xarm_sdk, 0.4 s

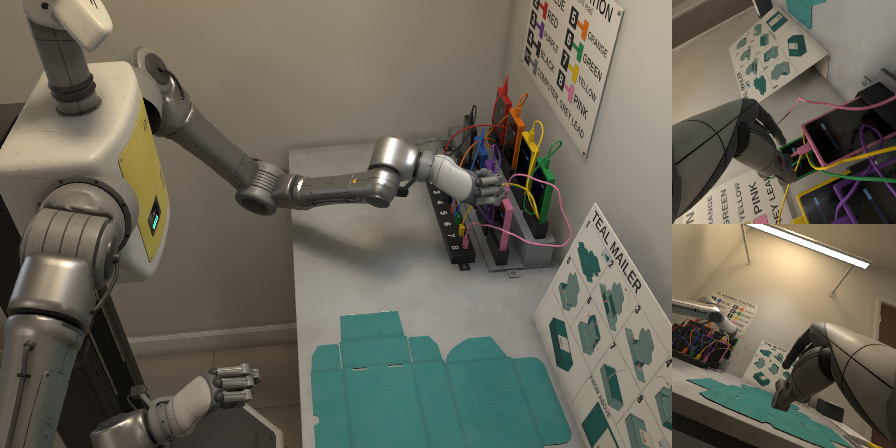R 275 -238 99, 84 31 -44, 47 -2 88, 9, tips 17 33 122, 18 68 124, 7 47 81, -11 44 71. L 787 125 207, 93 30 -21, -31 95 0, 7, tips 17 -34 122, 18 -68 124, 7 -47 80, -11 -44 71. Base. Camera 398 -912 1025, 4 76 -65, 100 -8 -4
right.set_servo_cartesian([275.3, -237.9, 99.4, 116.4, -9.3, 105.7])
right.set_gripper_position(73)
right.move_thumb(16.7, 32.6, 122.0)
right.move_index(18.0, 68.4, 123.8)
right.move_middle(7.2, 47.0, 80.6)
right.move_ring(-10.7, 43.8, 71.5)
left.set_servo_cartesian([786.8, 125.4, 207.0, -179.6, 77.8, -161.4])
left.set_gripper_position(54)
left.move_thumb(17.0, -34.4, 122.5)
left.move_index(18.3, -67.8, 124.2)
left.move_middle(7.1, -46.5, 80.0)
left.move_ring(-10.7, -43.7, 71.4)
base.move(0.0, 0.0, 0.0)

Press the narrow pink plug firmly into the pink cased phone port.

right.set_servo_cartesian([275.3, -238.0, 99.2, 116.4, -9.3, 105.6])
right.move_thumb(16.9, 32.7, 122.0)
right.move_index(17.9, 68.3, 123.8)
right.move_middle(7.1, 47.1, 80.7)
right.move_ring(-10.8, 44.0, 71.2)
left.set_servo_cartesian([800.9, 129.9, 202.6, -179.5, 77.8, -161.4])
left.set_gripper_position(53)
left.move_thumb(17.3, -34.8, 122.5)
left.move_index(18.3, -66.9, 124.2)
left.move_middle(6.3, -46.6, 79.3)
left.move_ring(-10.6, -43.7, 71.2)
base.move(0.1, 0.0, 0.0)
